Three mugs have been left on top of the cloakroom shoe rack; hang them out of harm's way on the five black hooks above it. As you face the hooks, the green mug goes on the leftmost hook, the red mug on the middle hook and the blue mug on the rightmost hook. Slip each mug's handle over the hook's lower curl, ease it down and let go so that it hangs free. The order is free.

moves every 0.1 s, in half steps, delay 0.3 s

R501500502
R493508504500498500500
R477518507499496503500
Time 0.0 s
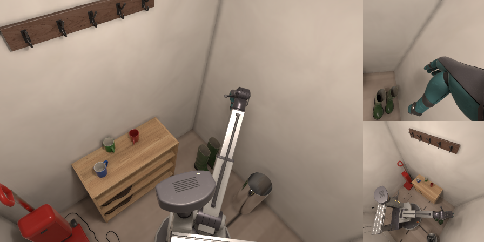C553 R615799515500600500511500599093t515490622i521603619m504605623r487605619l472601598e611763468

R455530513498492505500
R435542517497486508500
R421550516495482509500
R414554516494480510500
R410554513495478512500
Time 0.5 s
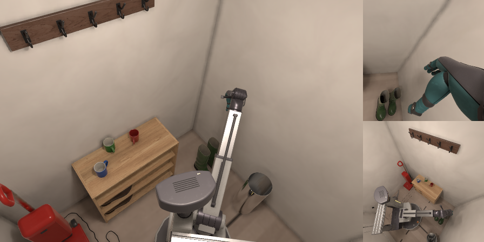C553 R606806518496600498504502600093t515490622i521603619m504605623r487605619l472601598e605769470

R408554507495476513500
R408552503494474514500
R409550500492474515500
R405550498492472515500
R408548494490472516500
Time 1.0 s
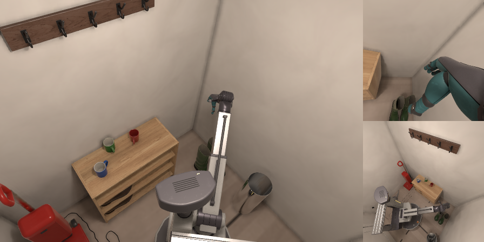C553 R580821520487599491482507598093t515490622i521603619m504605623r487605619l472601598e592781476

R408548490488472517500
R406548486488472517500
R409546482488472517500
R410548480487472520500
R410548480486474520500
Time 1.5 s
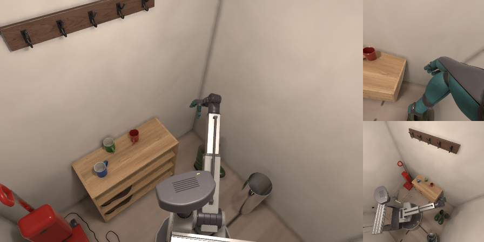C553 R553834516478595476456512589093t515490622i521603619m504605623r487605619l472601598e579794482

R410546480483476520500
R407546483481478520500
R408546485482482522500
R406546490482486522500
R406544495482488522500
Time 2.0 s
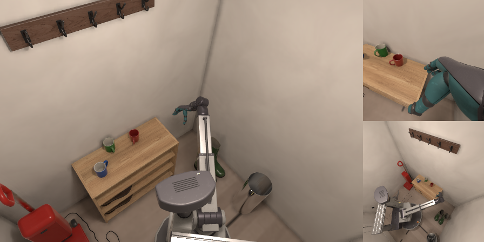C553 R530846510471586459435514575093t515490622i521603619m504605623r487605619l472601598e568806487

R407546501482492522500
R406546508483498524500
R407548515485502523500
R410550520486504522500
R413556523486506522500
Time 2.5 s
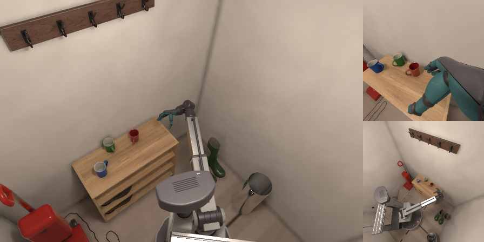C553 R500860508459569440424510564093t515490622i521603619m504605623r487605619l472602598e548828498

R417560525488506521500
R425566524492508520500
R435570518495508516500
R453560510495506513500
R471548505497504508500
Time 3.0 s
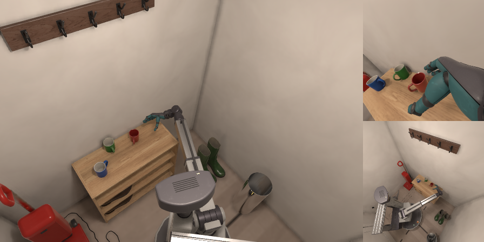C553 R475875513445552435425504566093t515490622i521603619m504605623r487605619l472602598e532851505

R487528502500504504500
hold
hold
hold
hold
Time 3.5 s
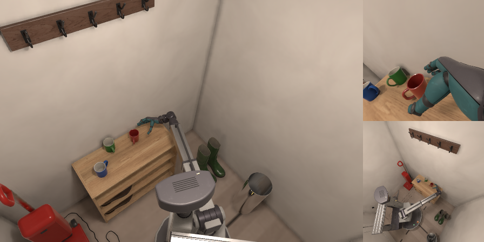C553 R468886514440547435427500568093t515490622i521603619m504605623r487605619l472602598e527864505

hold
R504498503
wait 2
R498500501
R487508504
R473518509
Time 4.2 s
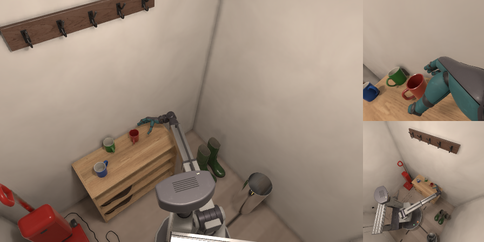C553 R468886515440547436427500568093t515490622i521603619m504605623r487605619l472602598e527864505

R457528512
R445536511
R448542494
R458540474
R466534468500500500500
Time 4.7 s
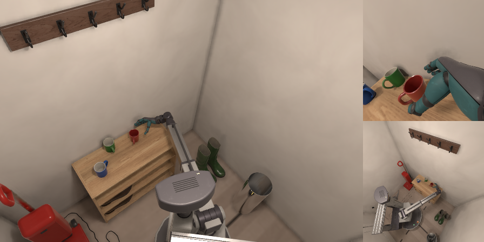C553 R458892517440547435427500568093t515490622i521603619m504605623r487605619l472602598e518869508

R472530469t500502500i500499501m500498500r500498500l500499501
R480524477t500505500i500496501m500495500r500495500l500497502
R487516482t500503500i500499500m500499500
R493508490t500510502i500495502m500497501
R498502496t500501500i500502500m500499500
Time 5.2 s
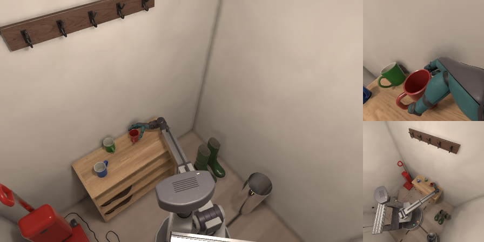C553 R449901510440547435427500568093t515492622i521602620m504603623r488603620l472600599e510877501

Ri500499501m500497500
Rt500503500m500499500
Rt500499499r500499500l500499500
Rt500502500i500497501m500497500r500495500l500497502
Rt500502499i500496501l500498501
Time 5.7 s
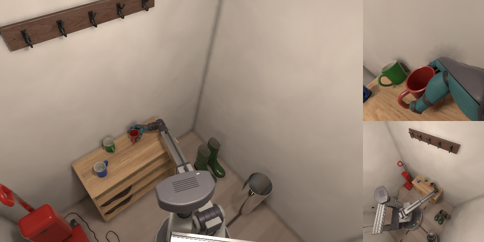C553 R448903508440547435427500568087t515498623i521600620m504600623r488600619l472598600e509878500

Rt500504500i500496501m500497500r500495500l500501500
Rt500504500i500496501m500496500r500496500l500499501
Rt500504500i500498501m500496500r500495500l500497502
Rt500504500m500496500r500495500
Ri500502500m500496500r500495500l501496502
Rt500498500m500496500r500495500l501496502
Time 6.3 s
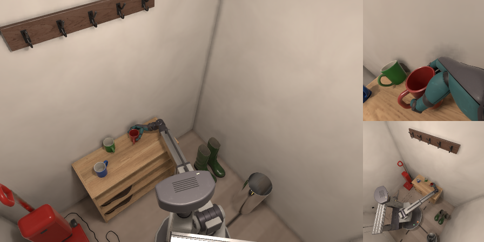C553 R448903508440547435427500568078t515502622i521595622m504595623r488593620l472595602e509878500

Rm500496500r500495500l501496502
Rm500496500r500495500l500496501
Rm500495500r500495500l500496501
Rm500495500r500501500l500497501
Rm500495500r500501500l500501500
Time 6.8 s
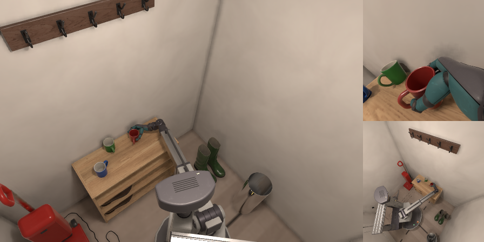C553 R448903508440547435427500568077t515501622i521597621m504589623r488586620l472589604e509878500

Rm500495500l500501500
Rt500507501i500497501m500498500l500499500
Rt501523499i500489502m500494499r500498500l500499500
Rt502537495i499481502m500490498r500496500
Rt502540492i499481501m500487497r500495500
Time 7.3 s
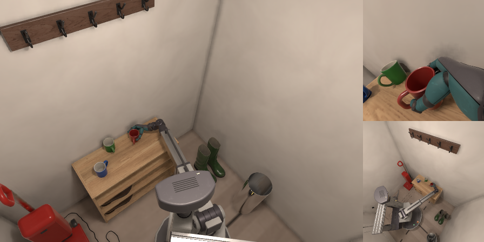C553 R448903508440547435427500568074t515501622i521596621m504584623r488586620l472588605e509878500

Rt502540492i500482501m500483497r500494500
Rt502542490i500483501m500481497r500493500l500496501
Rl500495502
Rm500482497
hold
R502496499t501544489m501484497
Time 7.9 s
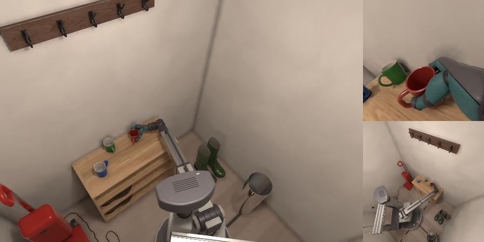C553 R448903508440547435427500568066t516504623i521588623m504583623r487584620l472585605e509878500

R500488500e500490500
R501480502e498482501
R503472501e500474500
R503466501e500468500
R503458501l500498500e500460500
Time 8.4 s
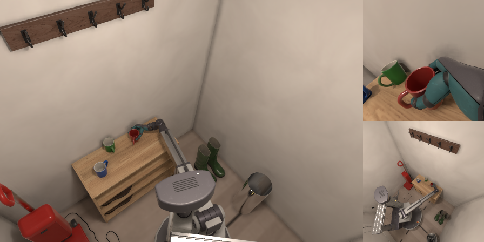C553 R448901508440547435427500568067t515504623i521588623m504583623r487584620l472582606e509876500

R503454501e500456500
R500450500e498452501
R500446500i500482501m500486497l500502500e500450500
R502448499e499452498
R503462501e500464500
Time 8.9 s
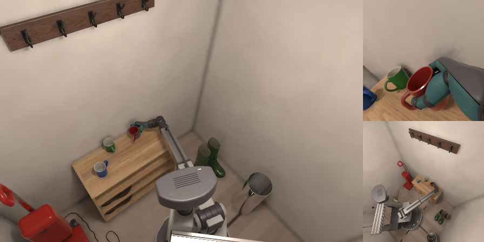C553 R448891508440547435427500568065t515505623i520589623m505581623r487583620l472583606e509865500

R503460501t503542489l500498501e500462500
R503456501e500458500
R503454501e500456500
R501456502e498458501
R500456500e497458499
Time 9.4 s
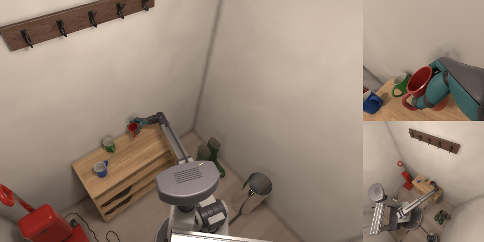C553 R448878508440547435427500568065t514506623i521590623m504581623r487583620l472584606e509853500

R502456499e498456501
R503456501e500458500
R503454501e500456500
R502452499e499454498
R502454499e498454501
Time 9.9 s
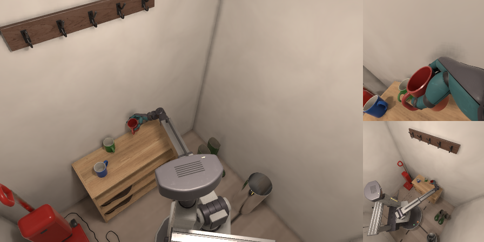C553 R448867508440547435427500568065t514505623i521590623m504581623r487583620l472584606e509841500

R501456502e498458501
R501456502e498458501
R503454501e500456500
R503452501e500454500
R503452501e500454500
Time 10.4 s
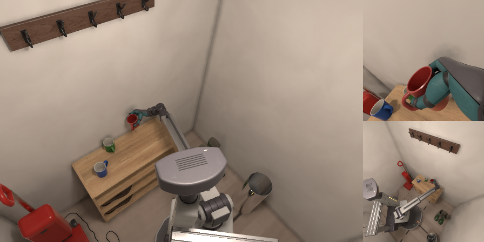C553 R448854508440547435427500568065t514505623i521590623m504581623r487583620l472584606e509829500

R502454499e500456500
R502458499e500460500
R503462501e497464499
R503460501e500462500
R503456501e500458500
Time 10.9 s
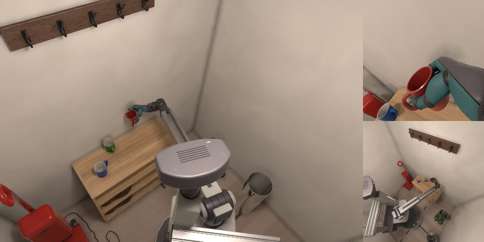C553 R448842508440547435427500568065t514505623i521590623m504581623r487583620l472584606e509817500

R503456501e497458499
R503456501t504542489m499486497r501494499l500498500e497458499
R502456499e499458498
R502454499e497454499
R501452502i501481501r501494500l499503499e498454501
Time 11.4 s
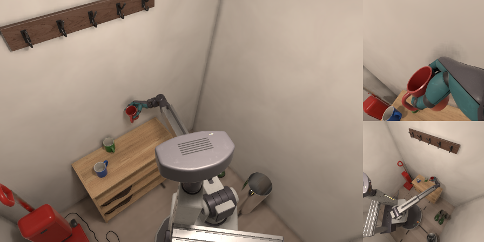C553 R448831508440547435427500568065t514505623i521590623m504581623r487583620l472584606e509806500

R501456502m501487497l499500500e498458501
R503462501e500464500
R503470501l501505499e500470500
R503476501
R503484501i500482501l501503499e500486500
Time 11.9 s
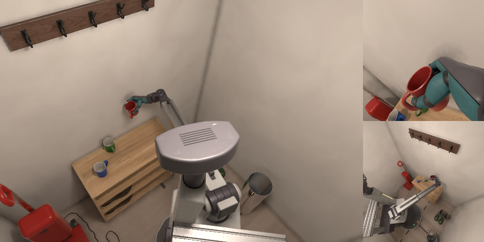C553 R448819508440547435427500568065t515506623i521590623m504581623r488583619l471584605e509794500

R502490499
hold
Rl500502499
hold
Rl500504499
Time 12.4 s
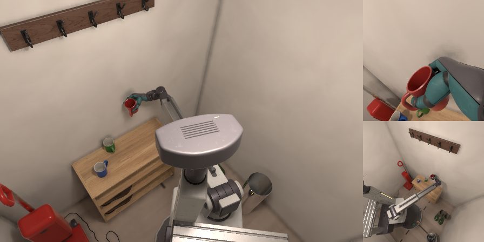C553 R448815508440547435427500568065t515506623i521589623m504581623r488583620l472588605e509791500

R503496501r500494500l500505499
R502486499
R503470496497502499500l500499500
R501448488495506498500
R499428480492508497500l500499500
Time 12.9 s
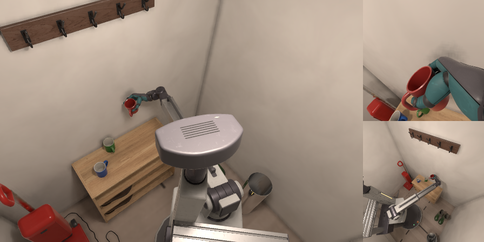C553 R448815508440547435427500568065t515506623i521589623m504581623r488583620l472593603e509790500

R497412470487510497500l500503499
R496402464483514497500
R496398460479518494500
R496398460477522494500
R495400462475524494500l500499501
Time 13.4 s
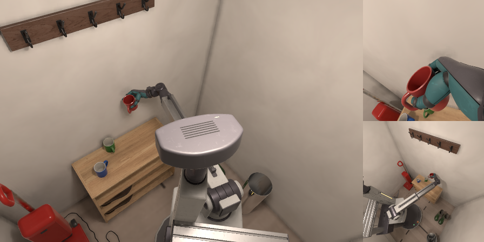C553 R447797503436543436432508573065t515506623i521590623m504581623r487583620l472593602e509772491

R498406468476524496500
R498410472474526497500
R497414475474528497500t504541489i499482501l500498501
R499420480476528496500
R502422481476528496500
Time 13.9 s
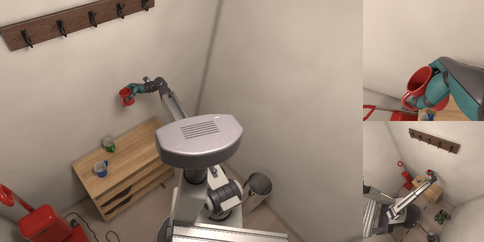C553 R445770493425533443451528582065t515506623i521590623m504581623r487583620l472594602e509749475

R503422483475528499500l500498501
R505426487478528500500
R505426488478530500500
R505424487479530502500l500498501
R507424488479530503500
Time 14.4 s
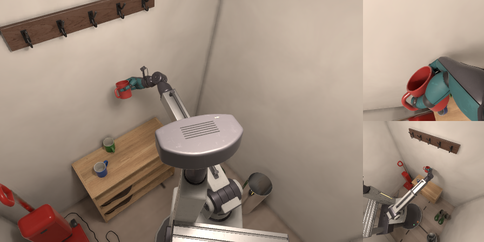C553 R444748488412525459475549583065t515506623i521590623m504581623r487583620l472591604e508729462

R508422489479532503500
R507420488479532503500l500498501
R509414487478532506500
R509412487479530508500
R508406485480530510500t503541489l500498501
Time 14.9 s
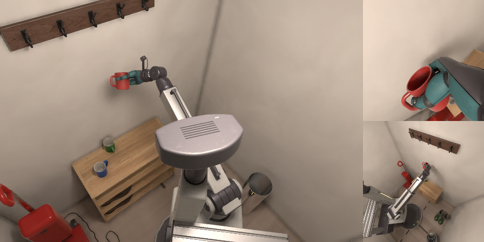C553 R444727485403518483499565576065t515506623i521590623m504581623r487583620l472589604e507710450

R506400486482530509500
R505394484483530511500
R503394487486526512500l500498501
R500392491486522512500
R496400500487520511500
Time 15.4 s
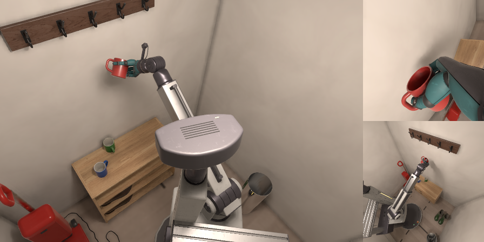C553 R446701482401510510514578561065t515506623i521590623m504581623r487583620l473586605e504687439

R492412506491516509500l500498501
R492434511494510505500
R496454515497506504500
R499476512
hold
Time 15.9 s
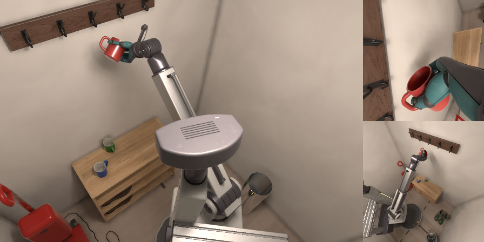C553 R444675481404504528518586548065t515506623i521590623m504581623r487583620l472584606e499665436

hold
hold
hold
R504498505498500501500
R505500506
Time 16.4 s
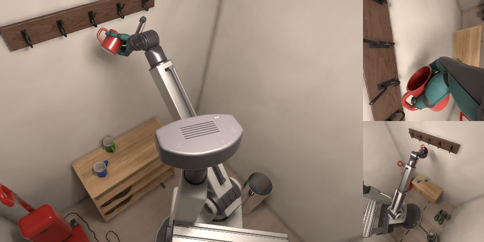C553 R443671483405504530518586548065t515506623i521590623m504581623r487583620l472584606e498663437

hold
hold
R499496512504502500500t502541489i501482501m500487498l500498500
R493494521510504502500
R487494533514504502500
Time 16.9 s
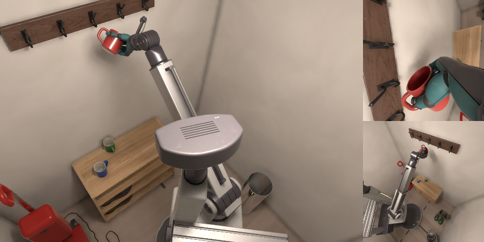C553 R444671483405503530518586547065t515506623i521590623m504581623r487583620l472584606e499663437

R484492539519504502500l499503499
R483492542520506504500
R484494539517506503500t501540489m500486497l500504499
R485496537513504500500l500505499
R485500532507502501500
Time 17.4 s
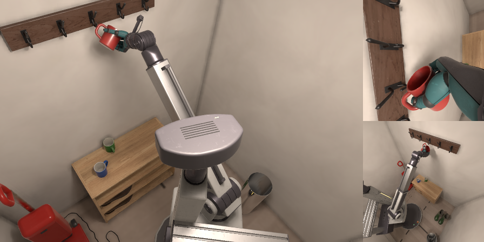C553 R439669492406497533519579559064t515507623i521590623m504582624r487584620l472585605e494666441

R486504527504502503500
R488508521t503540489l500499500
R490508516
R494508514
R495510513499500503500i500483501l500503499
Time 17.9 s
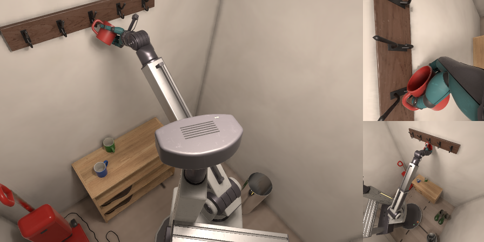C553 R434670500407494535519574564064t514507623i521590623m504582624r487584620l472590604e488669446

R495514512498500505500
R495514509495500509500
R496514506495500513500
R498516505494500521500
R496520506491500527500
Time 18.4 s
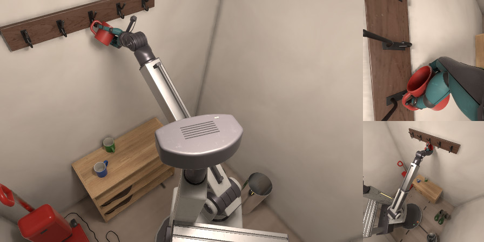C553 R432673503407492535517575563064t514507623i521590623m504582624r487584620l472592603e487672449

R494520505490498529500
R494518505489498532500t504540489
R494516505487498529500
R495512503489498523500
R497512504493498517500
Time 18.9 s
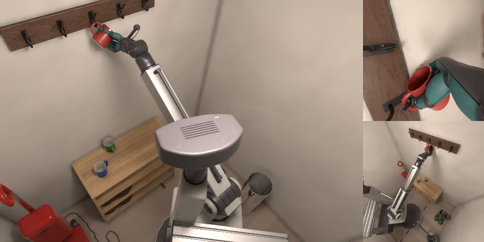C553 R429678504412471536496582557064t514507623i521590623m504582624r487584620l472592603e487684450

R500510504494500510500
hold
hold
hold
R504500505500500500500
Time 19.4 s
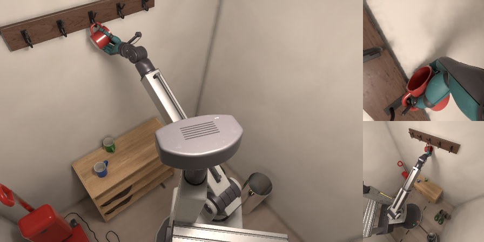C553 R427680504416461538483584551064t515506623i521590623m504581624r487584620l472592603e487689451

hold
hold
hold
R504498503
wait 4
R504500503t502521497i499491501m500493499r500497500
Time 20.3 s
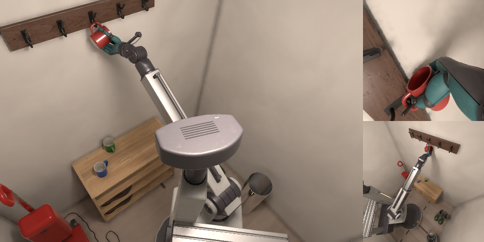C553 R427680504416461538483584551065t515506623i521590622m504582624r487584620l472592603e487689451

Rt499500500i500499500m500499500r500499500
Rt500499500i500501500m500501500r500501500
Rr500501500l500501500
Rt500501500i500501500m500501500r500501500l500502499
R504498500501500502500t500501500m500501500r500502500
Rt501497500i500504500m500505500r500505500l500504498
Rt501495499i500507498m500511499r500508500l500506497
Rt501493499i500510497m500513499r500510500l500507497
Rt500496499i500505498m500509499r500509499
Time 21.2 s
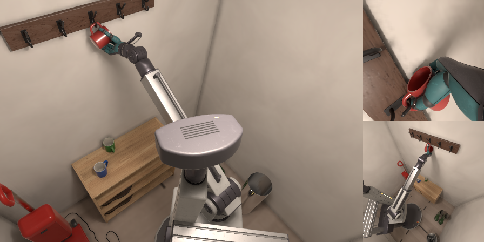C553 R427680504416460538483584552070t515503623i521593622m504584624r487587620l472594602e487689451

Rt500499500i500501500r500505499
Ri500497501r500501500
Ri500497501
Rt500501500i500497501r500499500l500499500
R507504501t500495500i500502499m500505500r500504500l500501500
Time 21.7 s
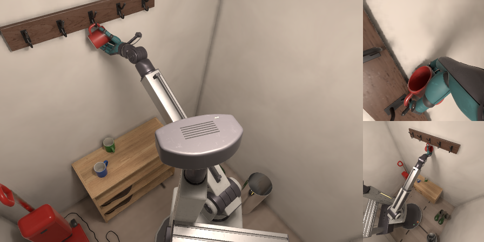C553 R427680504416460538483584552087t515497622i521601620m504597623r487598619l472601599e487689451

R517514498499500498500t500492500i500505498m500508500r500507500
R526520494r500507500l500501500
R530522492i500503499
R533524486
R539528481
